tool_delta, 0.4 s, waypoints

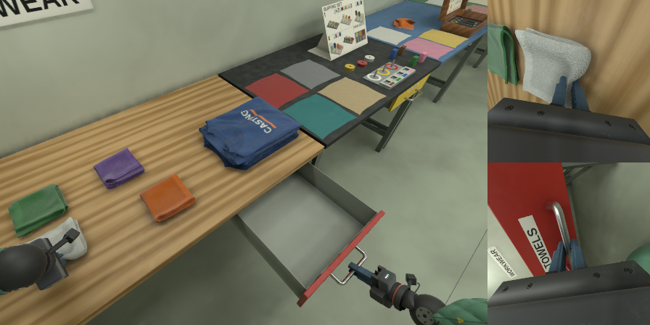R 355 807 259, -57 47 68, 30 88 -36, 12. L -511 675 238, -30 88 37, 56 48 -68, 12. Base. Head 0 48. Camera 1493, 0 74 67, 100 0 0

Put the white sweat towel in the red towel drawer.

R501501501500500501489 L500497503498500500494 B500500500
